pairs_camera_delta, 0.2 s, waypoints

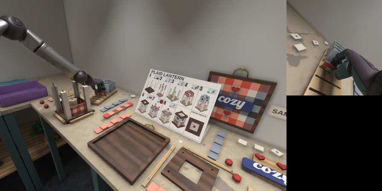R -343 -39 1034, 7 73 68, 31 -67 68, 12, tips 15 34 124, 24 60 125, 6 61 126, -10 40 66, -22 39 59. Base. Camera 466, 4 -91 -41

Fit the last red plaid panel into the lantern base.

position x=+0 y=+0 z=+0 rotation rx=+0.0 ry=+0.0 rz=+0.0 grip=-2 thumb thumb_x=+0 thumb_y=+3 thumb_z=+0 index index_x=+0 index_y=-2 index_z=+0 middle middle_x=+0 middle_y=-3 middle_z=+0 little little_x=+0 little_y=+0 little_z=+0 | base forward=+0 left=+0 turn_left=+0.0
